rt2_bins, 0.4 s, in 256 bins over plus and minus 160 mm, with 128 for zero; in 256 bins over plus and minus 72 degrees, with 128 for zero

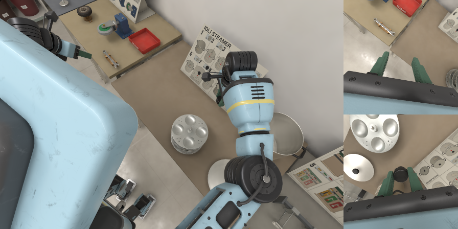R 604 -192 280, 2 -1 -100, 78 63 1, 32. L 433 372 349, 56 9 -82, 17 -99 1, 55. Base. Camera 207 -203 852, 36 22 -91, 55 -83 2

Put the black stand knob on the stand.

0 99 139 110 128 129 173 202 128 128 128 128 128 128 128 128 128 128
